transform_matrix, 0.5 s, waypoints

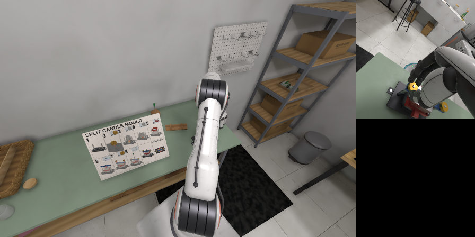R 375 -478 135, 0 0 -100, -98 21 0, 16, tips 16 43 176, 34 78 177, 8 81 178, -14 61 79, -31 59 72. Base. Head -36 45. Camera 0 117 842, 57 -42 -70, -59 -81 0
matrix: -0.214 -0.977 -0.004 0.375 -0.977 0.214 0.002 -0.478 -0.001 0.004 -1.000 0.135; gripper: 0.016; thumb: 0.016 0.043 0.176; index: 0.034 0.078 0.177; middle: 0.008 0.081 0.178; ring: -0.014 0.061 0.079; little: -0.031 0.059 0.072
base: 0.000 0.000 0.000
head: -0.630 0.786

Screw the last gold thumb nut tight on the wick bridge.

matrix: -0.425 -0.905 -0.005 0.374 -0.905 0.425 -0.001 -0.477 0.003 0.004 -1.000 0.135; gripper: 0.001; thumb: 0.029 0.063 0.171; index: 0.031 0.070 0.174; middle: 0.008 0.070 0.174; ring: -0.014 0.062 0.079; little: -0.030 0.058 0.073
head: -0.621 0.783
